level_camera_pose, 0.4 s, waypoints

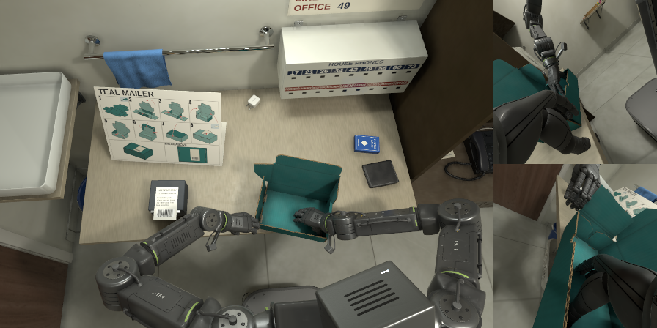R 208 1236 285, 3 100 -1, -84 3 54, 81, tips 14 -9 103, 18 89 104, 3 91 104, -11 90 102, -23 87 86. L -11 1183 255, 11 99 0, -99 11 -9, 42, tips 13 -14 105, 18 -67 106, 3 -71 105, -9 -73 102, -22 -73 92. Base. Camera 2052, -1 92 39, 100 1 0
R552809321503600499416503554081t500500500i500500500m500500500r500500500l500500500 L497796314511599500401511491042t500500500i500500500m500500500r500500500l500500500 B500500500

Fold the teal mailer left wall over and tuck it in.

R553811321506600496415507553081t498498499m504488503l500502500 L500792319552586500414552499057t500510500i500493500m500496501r498498500l498495498
